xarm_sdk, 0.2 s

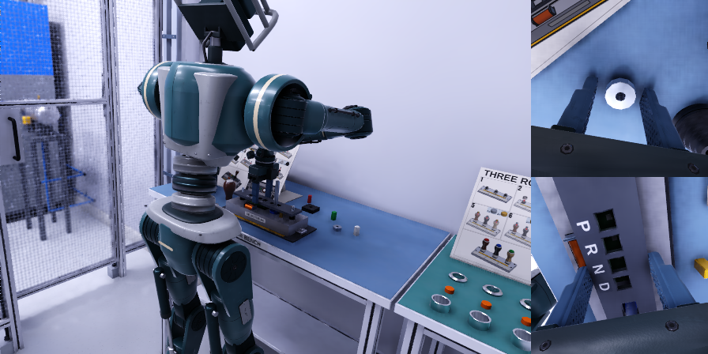R 284 15 77, 0 0 -100, 100 1 0, 58. L 333 314 15, 0 -1 -100, -74 -68 1, 45. Base. Camera -655 -759 540, 74 60 -30, 65 -76 8
right.set_servo_cartesian([283.8, 15.2, 77.0, -180.0, 0.0, 90.8])
right.set_gripper_position(446)
left.set_servo_cartesian([333.2, 314.0, 15.3, 179.5, -0.6, -47.5])
left.set_gripper_position(346)
base.move(0.0, 0.0, 0.0)

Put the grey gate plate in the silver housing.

right.set_servo_cartesian([281.9, 15.2, 76.7, -179.6, 0.0, 90.8])
right.set_gripper_position(370)
left.set_servo_cartesian([333.1, 313.9, 15.4, 179.5, -0.7, -47.6])
